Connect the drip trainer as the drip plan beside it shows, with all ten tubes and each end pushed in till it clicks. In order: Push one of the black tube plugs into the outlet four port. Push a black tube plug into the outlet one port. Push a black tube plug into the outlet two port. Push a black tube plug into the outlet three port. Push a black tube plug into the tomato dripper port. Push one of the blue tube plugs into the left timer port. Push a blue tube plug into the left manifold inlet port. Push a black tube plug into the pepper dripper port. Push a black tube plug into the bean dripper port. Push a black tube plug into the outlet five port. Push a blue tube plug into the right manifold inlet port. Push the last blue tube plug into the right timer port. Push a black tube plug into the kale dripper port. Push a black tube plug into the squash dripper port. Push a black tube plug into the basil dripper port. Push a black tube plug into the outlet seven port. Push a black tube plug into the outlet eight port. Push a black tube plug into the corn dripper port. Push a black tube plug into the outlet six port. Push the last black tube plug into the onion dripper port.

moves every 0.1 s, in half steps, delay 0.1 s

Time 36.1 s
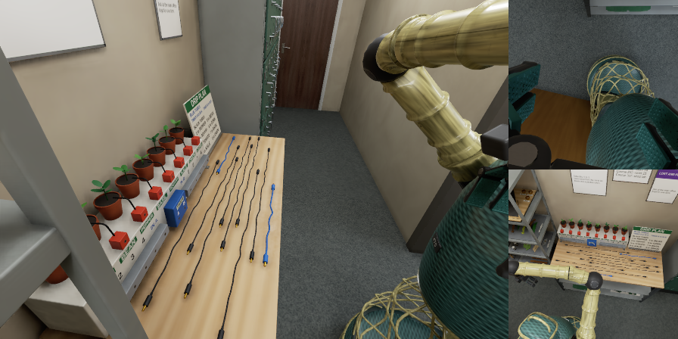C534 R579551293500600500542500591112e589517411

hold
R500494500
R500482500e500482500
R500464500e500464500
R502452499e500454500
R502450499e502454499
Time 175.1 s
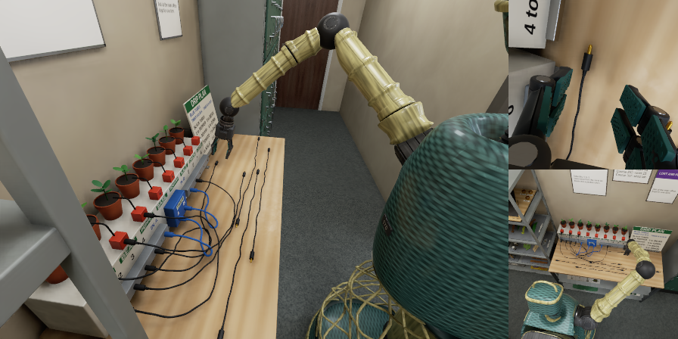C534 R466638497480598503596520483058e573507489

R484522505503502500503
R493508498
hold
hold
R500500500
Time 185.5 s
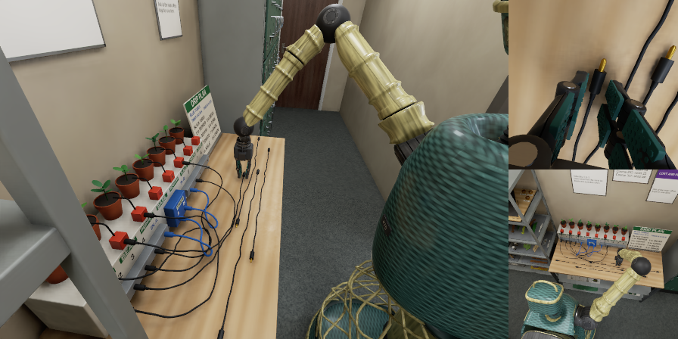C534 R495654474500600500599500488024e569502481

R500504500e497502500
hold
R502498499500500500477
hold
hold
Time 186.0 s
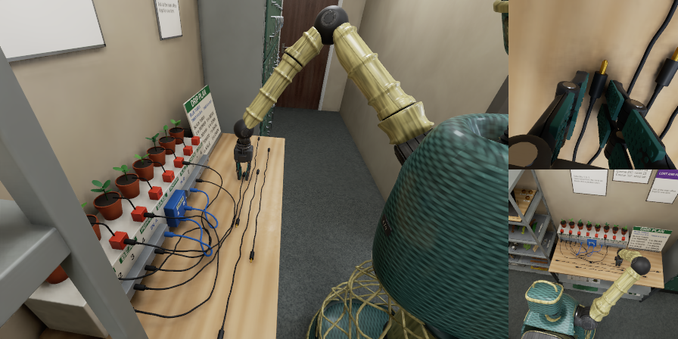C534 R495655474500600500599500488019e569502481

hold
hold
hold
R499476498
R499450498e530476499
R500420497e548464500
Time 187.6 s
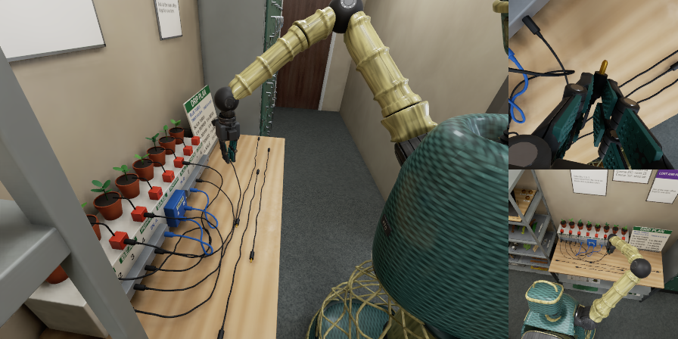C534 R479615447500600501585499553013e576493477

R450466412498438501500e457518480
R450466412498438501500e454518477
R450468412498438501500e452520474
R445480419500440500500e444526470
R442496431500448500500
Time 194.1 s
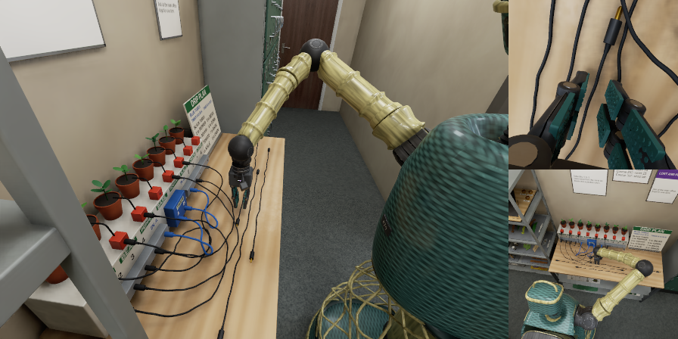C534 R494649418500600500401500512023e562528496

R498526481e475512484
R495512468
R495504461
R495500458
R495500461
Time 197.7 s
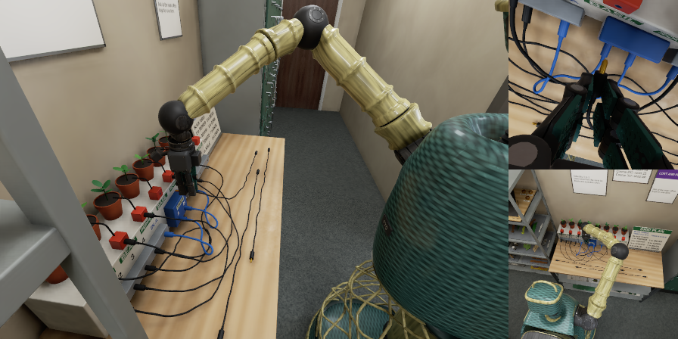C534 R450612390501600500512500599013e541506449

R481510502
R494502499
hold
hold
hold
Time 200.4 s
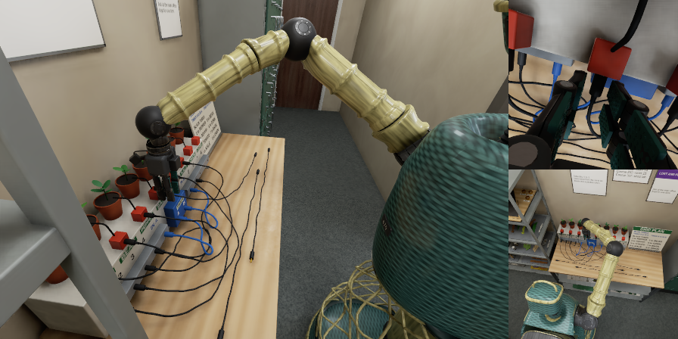C534 R439615390500600500513500599028e535511445

R506488501
R514468505500502500500e516484511
R530458525500510500503e532472525
R544462560500522500500e550464545
R553478588500530500504e558464559
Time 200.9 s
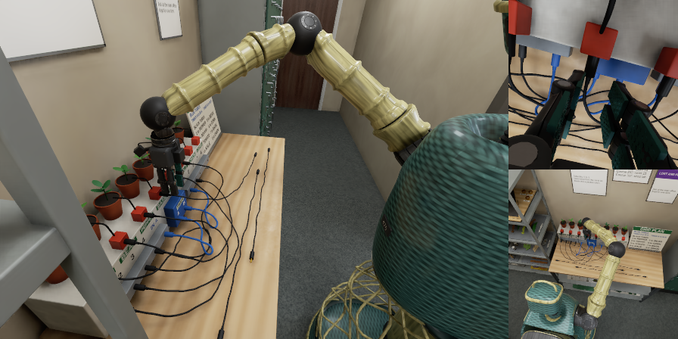C534 R443609394500600500519500598031e539508448

R555492604500536500500e562468566
R555502609500538497503e563474565
R554504612500540497500e563478562
R554504612500540500504e567480560
R556502611500540500500e567482557
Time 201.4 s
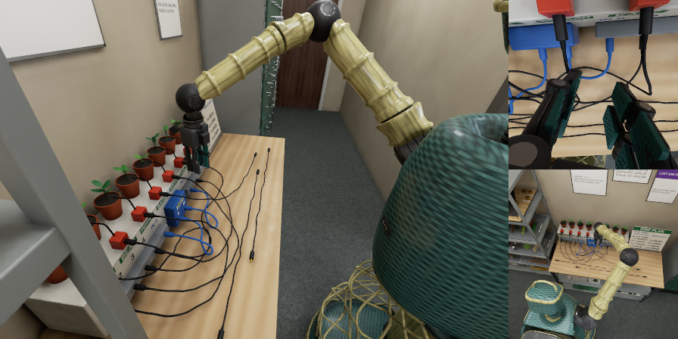C534 R458608422500600500551500586041e556499465

R556502611500540497503e566486552
R556502611500538497500e566488550
R556504611502538499503e567490547
R554502612502538499500e566490542
R554502612502540499504e565494541
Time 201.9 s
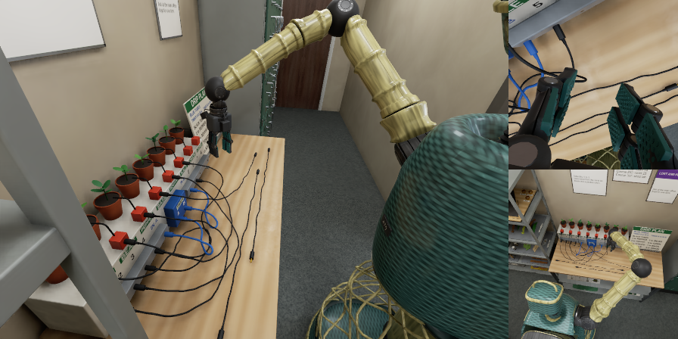C534 R474609453500600500579501562048e576496480

R554502612502540499500e563496539
R556504611502538499503e563498535
R556504611502538499500e560498532
R554502612502540499503e559500530
R554500612502540499500e556502527
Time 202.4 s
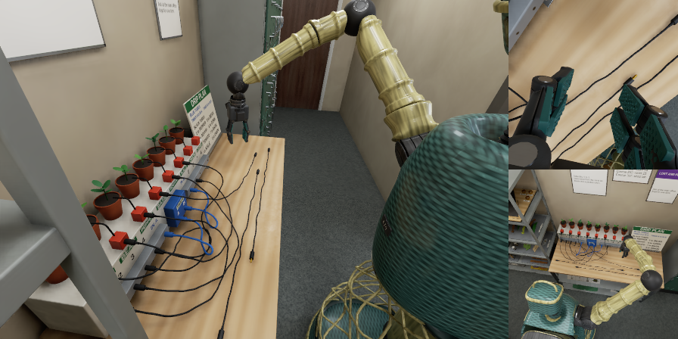C534 R491610486499600499597501525059e597495493

R554502612502538499503e554504524
R554502612502538499500e550504522
R553508611503538498504e543508522
R552520609503538498500e534512521
R542548589502532499500e516520521
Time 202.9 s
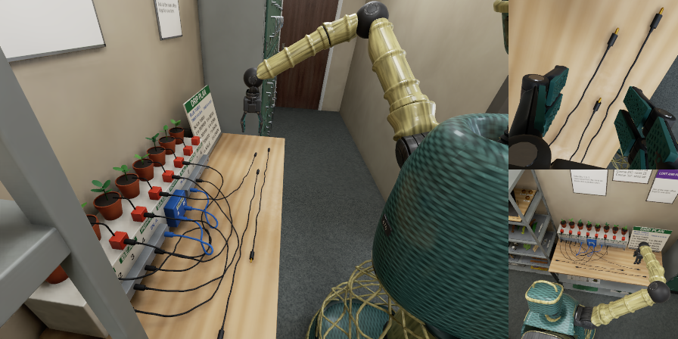C534 R506613516500600499599500488066e611498500

R526584556502520499500e487530523
R511606527e468536520
R502606509503502500500e459536516
R501586502e464532513
R502558499e475522510
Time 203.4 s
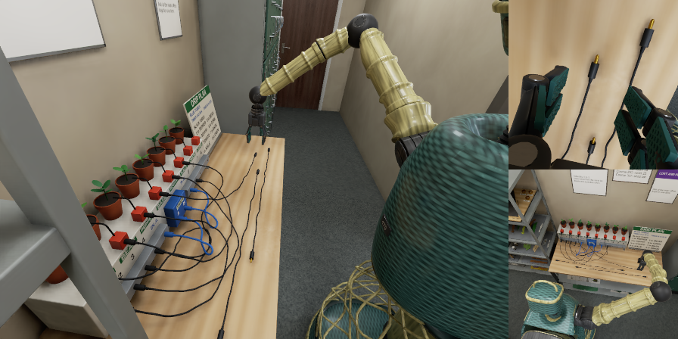C534 R510636524500600499598500479066e606506505

R500532497e484514505
hold
R499500498
hold
hold
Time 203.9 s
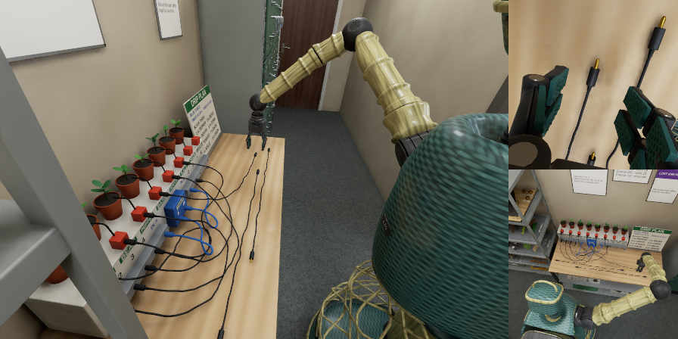C534 R510642524500600500598500479066e603509507

R495520494500500500460
R494540489502498499460
R495546491502498499460e472520504
R495538494500500500471
R500530497
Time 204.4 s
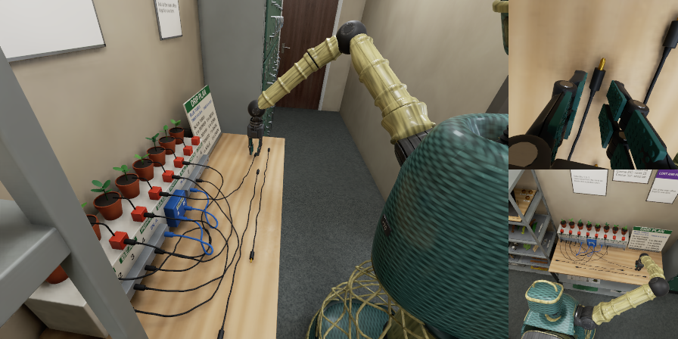C534 R509650523501600501598499480023e598512507

R500524497
hold
R500502500
hold
R502500499500500500477
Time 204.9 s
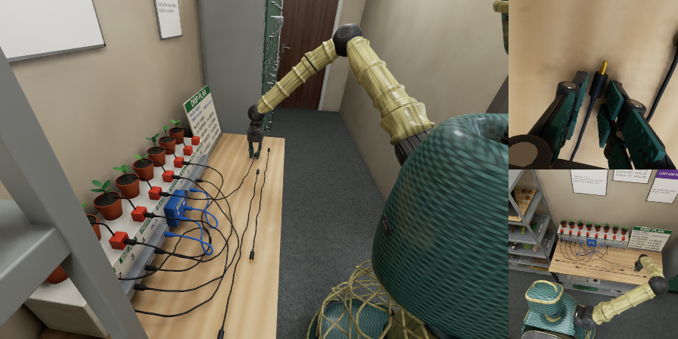C534 R509654523500600500598500480023e595514507

R500498497
hold
hold
hold
hold
R500478500
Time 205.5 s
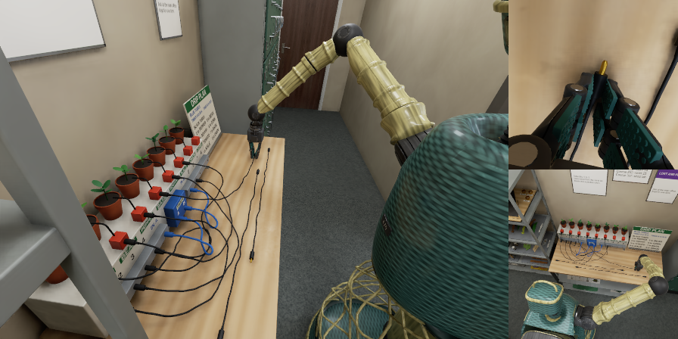C534 R509654523500600500598500480013e596514507

R498452497500498500500e525480496
R491424485500488500500e531474494
R482416471500474500500e527470489
R469438453500458500500e505484491
R458470436500444500500e486502495
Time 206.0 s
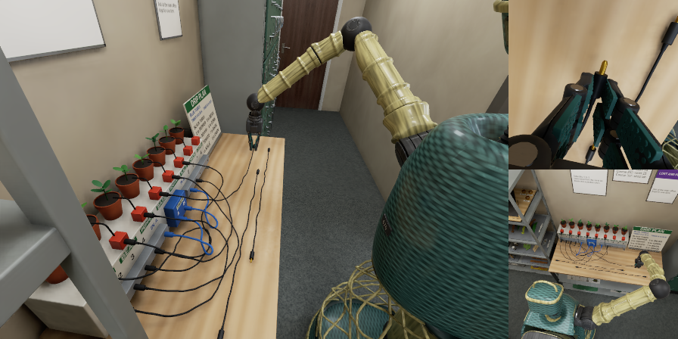C534 R505637517500600500600500499013e601508505

R454490432500438500500e473512498
R454494432500436500500e469516499
R453492430500438500500e469516499
R453494430500438500500e465516497
R454494432498438501500e464516495
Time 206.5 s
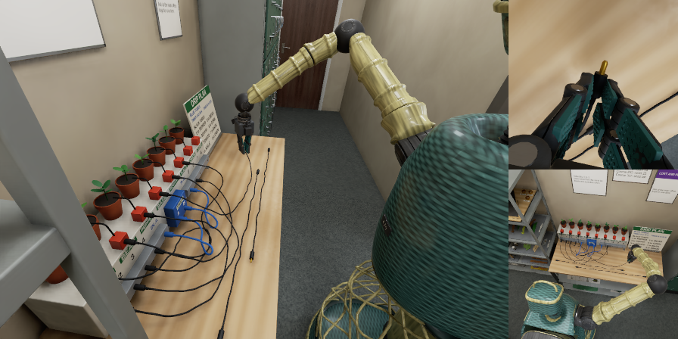C534 R493636500500600501587499550013e594511504

R454494432498438501500e462516494
R454494432500438500500e460516491
R454496432500438500500
R453496430498438501500
R450498435498440501500
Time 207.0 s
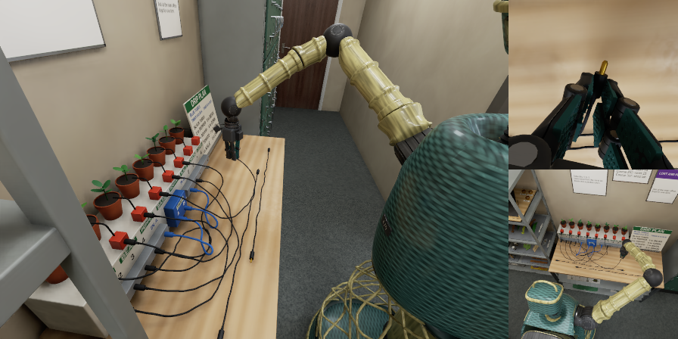C534 R480635482501600501544499590013e583515501

R443514453500454500500e444528483
R437530471500470500500
R447532488498484501500
R465524497
R484510502
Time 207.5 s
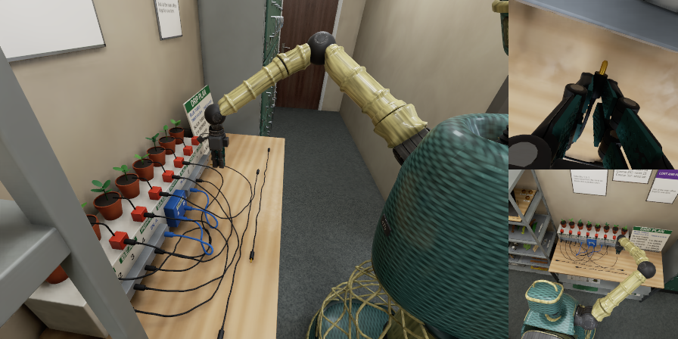C534 R465641473501600500513500599013e567522496

hold
hold
hold
hold
R494502495
R485506491
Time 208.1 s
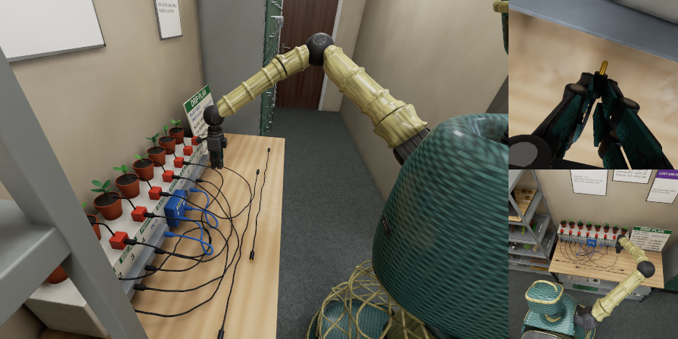C534 R464641473500600500514500599013e565523495

R481506492
R484502495
R486500498
R484498499
R482498499
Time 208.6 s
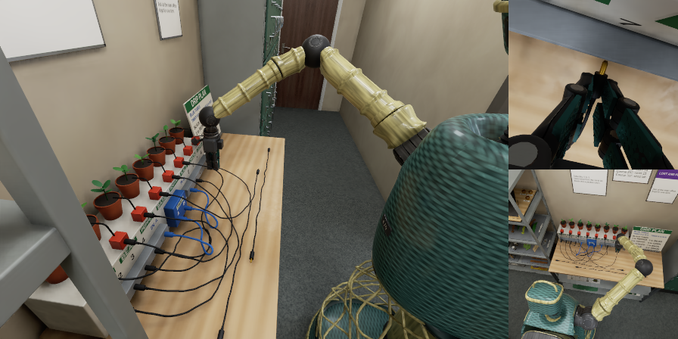C534 R460642472500600500514500599013e562524494

R480498500e489512499
R477498503
R475498504
R478500502
R488498501
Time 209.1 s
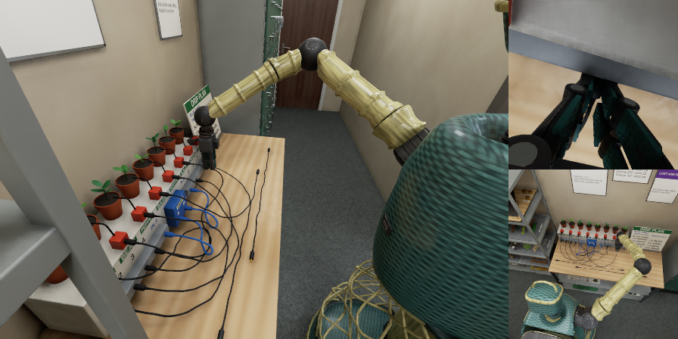C534 R456642473502600500514500599013e559527492

R497498500
R504498499
R507498499
hold
hold
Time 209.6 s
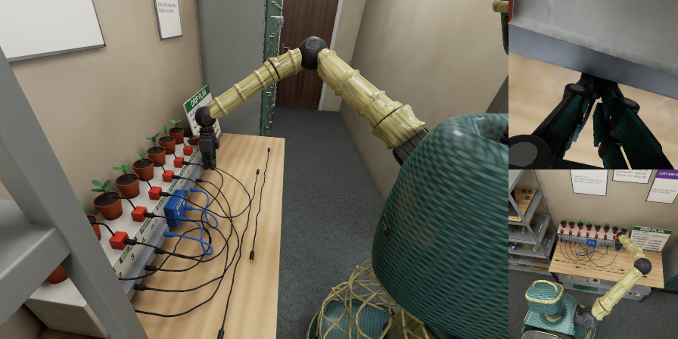C534 R456642473500600501514499599013e560526493

R503498498500500500515
hold
hold
hold
R506490498
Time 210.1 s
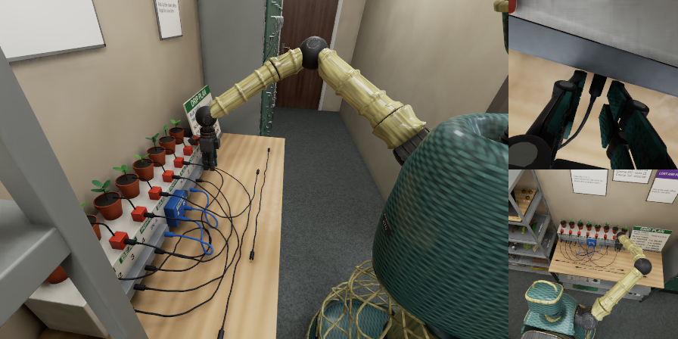C534 R457642473500600500514500599028e560525493

R514472499500502500500
R531462501500514500505
R552468505500530500500e545466513
R565484508500544500507e549466515
R570498512500554500500e547466512
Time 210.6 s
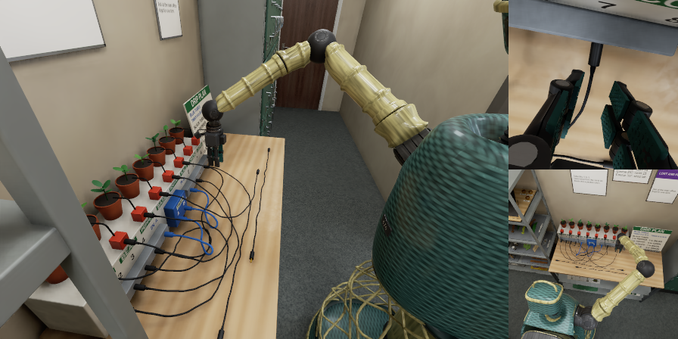C534 R467635474499600500534500594039e570518495

R570506512499560498505e543466507
R570510512499560498500e540466502
R571510513500560497505e539466498
R573510512500560497500e538464496
R571510510502558499506e535464493
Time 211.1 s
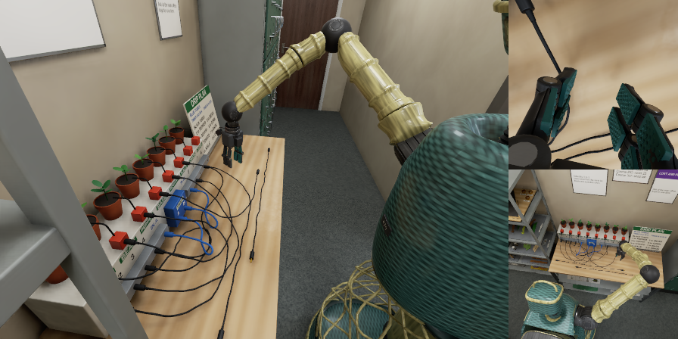C534 R486638477500600500579500561049e581508496

R570510512500558500500
R570510512499560498505
R571510513499560498500
R565508512502554499504e524464479
R559506510502548499500e521470481
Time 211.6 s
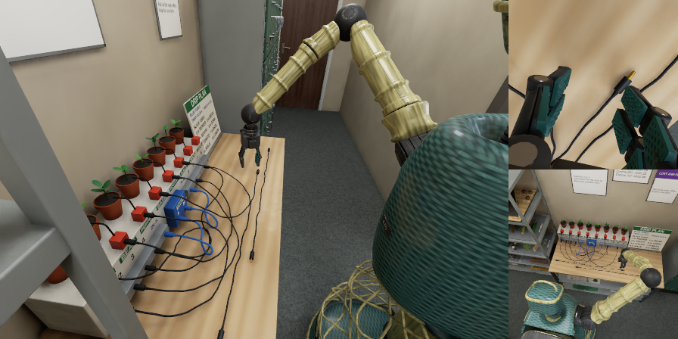C534 R505641481499600500599501511065e590498491

R546506507500538497500
R532506505500526497500
R517502502500516500500
R507500499
hold
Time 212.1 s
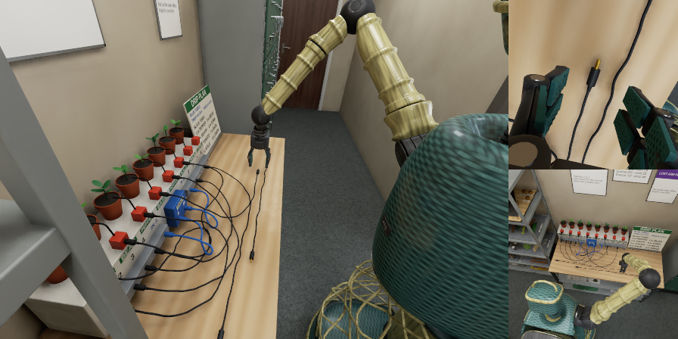C534 R513642482500600500599500488065e592493488

hold
hold
R497520492500502500460
R493540488500502500460e461516495
R493546491502502499460e459520496
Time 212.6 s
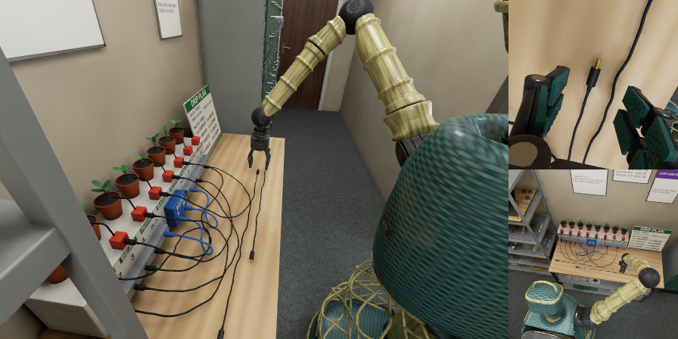C534 R513645481500600500599500487057e590494488

R495540494
R499532496500502500500
R500522497
R502512499
R500504500
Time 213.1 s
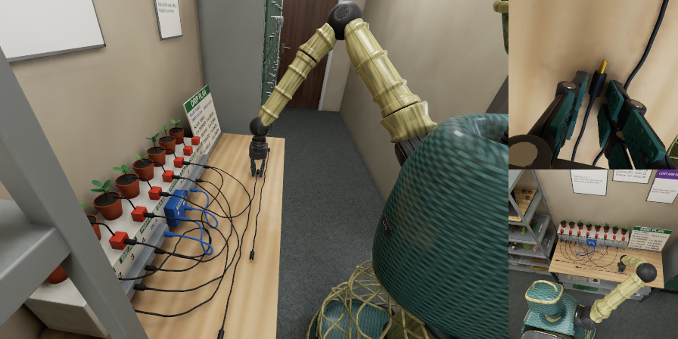C534 R512655480501600501599499486024e581499487

hold
R499498498500500500477
hold
hold
hold
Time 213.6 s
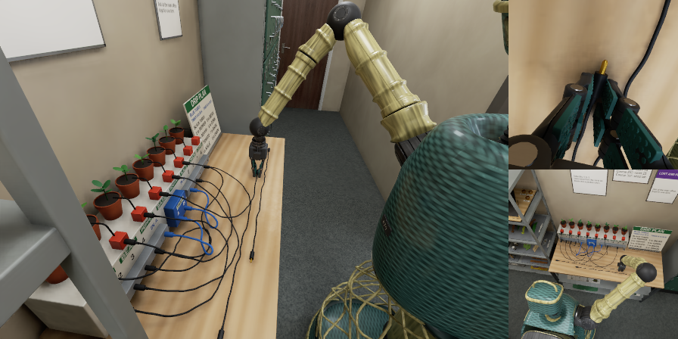C534 R512655480501600500599499486013e581499487

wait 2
R502478499
R500454500500498500500e535480503
R493428501500488500500e551478511
R481418502500476500500e555484515
R467438503500460500500e537506525
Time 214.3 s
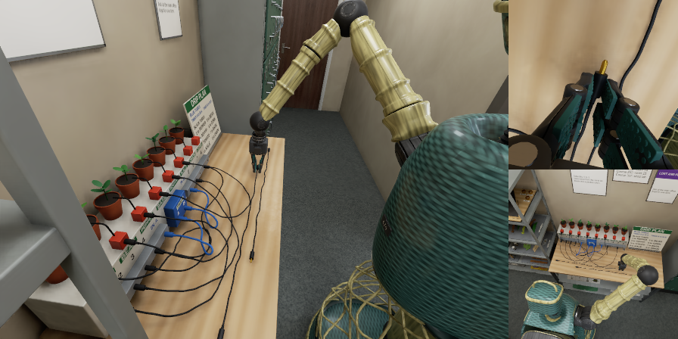C534 R510643480500600500600500492013e591494489

R456468506500446500500e511530534
R449488506500440500500e493540536
R448494508500440500500e487542533
R452496507500440500500e485544529
R452494507500438500500e485542527
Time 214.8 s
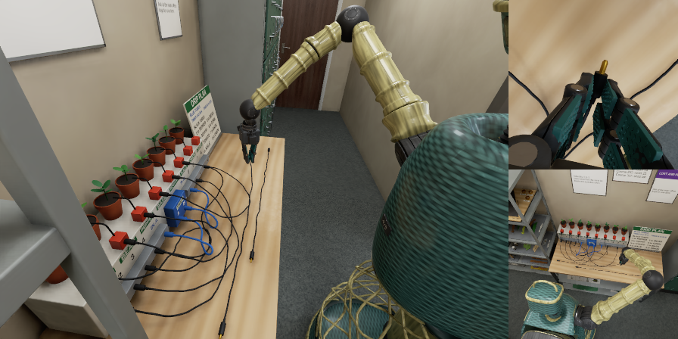C534 R499636482500600500593499537013e591502496

R451494505500438500500e482540522
R451496505501440502500e479538519
R451496505500440503500
R451494505498440501500
R449496506500440500500
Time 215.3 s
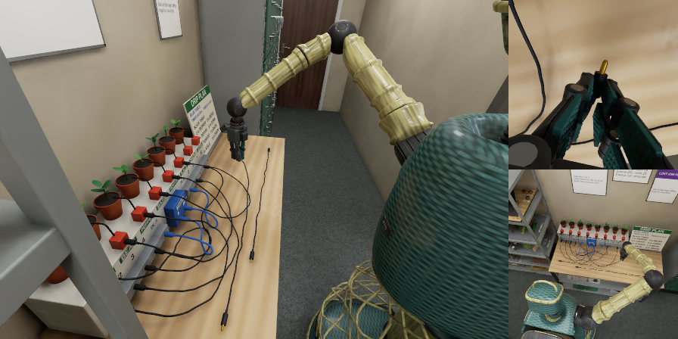C534 R485635484500600500552500585013e585514502

R445500507501442502500e469536506
R439516507501456502500e458540502
R438530508500472500500
R448532505501486502500
R466522501500494503500
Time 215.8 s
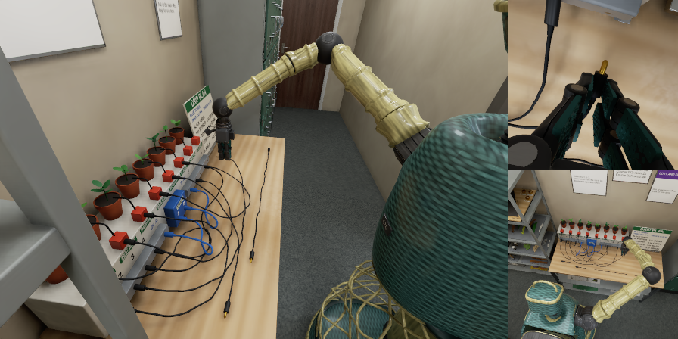C534 R471638486501600500516499599013e575523502

R486508501
hold
hold
hold
R494502495
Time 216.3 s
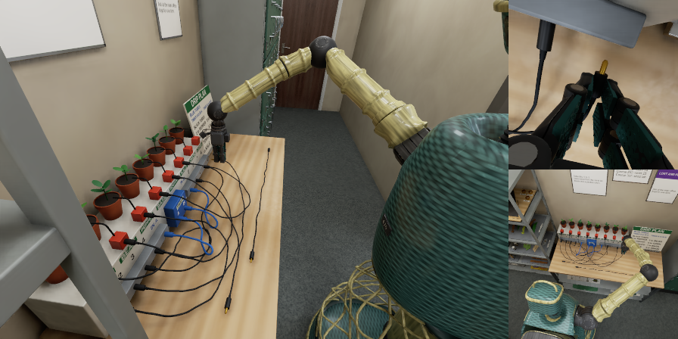C534 R466641487500600500513500599013e571525501

R487504490
R483504491
R484502495
R484500499
R486500501
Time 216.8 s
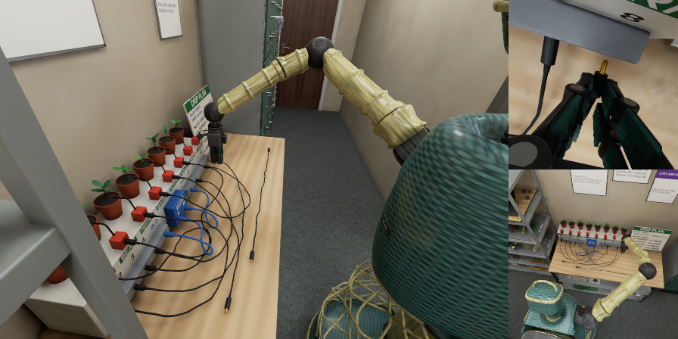C534 R462642486500600500513500599013e567526499

R483500501
R478498502
R474498502e485512494
R474500502e486512495
R478500502e489506496
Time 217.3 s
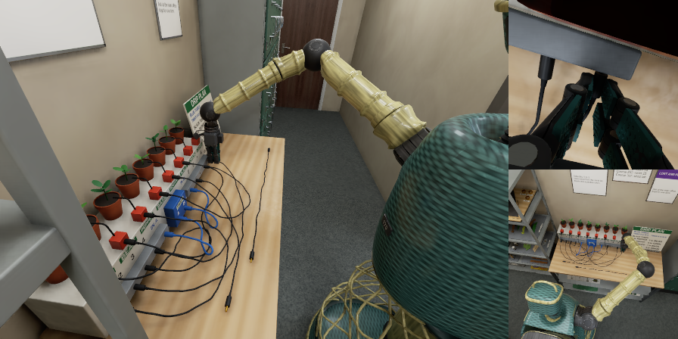C534 R458642486501600500513500599013e563529497

R487500500e496500498
R494500499e507498502
R504500499e512494506
Re509496505
R503498498
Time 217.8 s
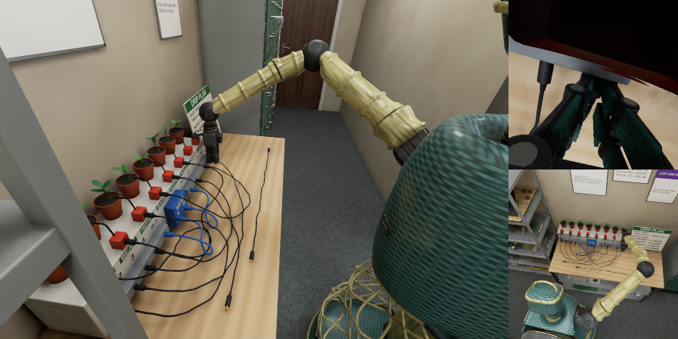C534 R458642486501600500513500599013e564528497

R502498496500500500500
hold
R502498496500500500515
hold
hold
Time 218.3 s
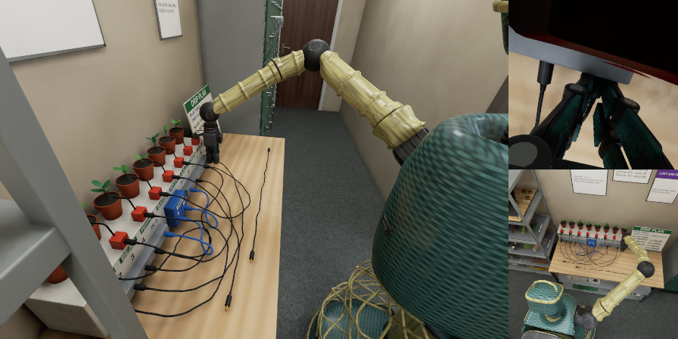C534 R458642486500600500514500599019e564528498

hold
R502496499
R508482501
R522466506500506500505
R547462522500522500500
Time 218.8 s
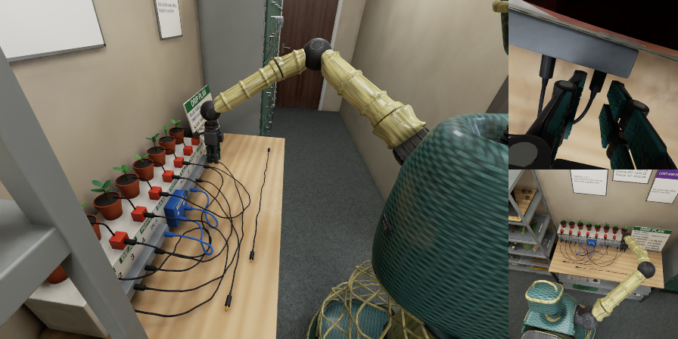C534 R461638487500600500515500599028e567525498

R570472542500536500510e569472530
R582490560500548500500e577480537
R588506568500556500506e577482534
R591512571499560498500e576486532
R591510571500560497505e576488529
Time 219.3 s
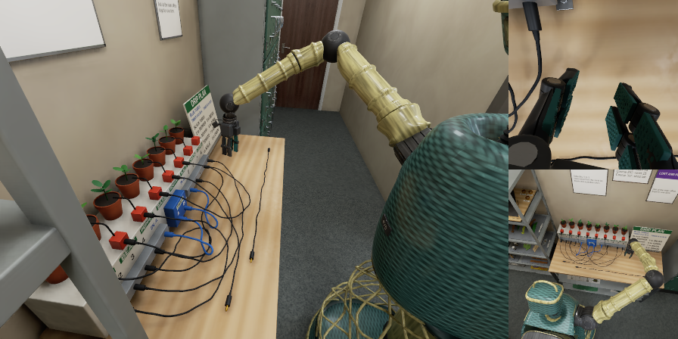C534 R483637502499600500557500582044e588519507

R591508571500560497500e575488525
R591510571502560499505e574488521
R591510571502560499500e575488518
R591510571500560497506e569488514
R592510573500560497500e566488510
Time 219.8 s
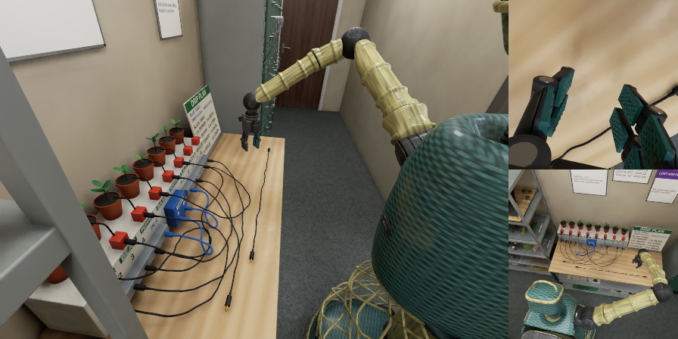C534 R507639522500600500592500538061e609517513

R589510572502560499504e562486505
R582508563502554499500e554486501
R570506554500546497500
R551504539500534497500
R532502525502522499500
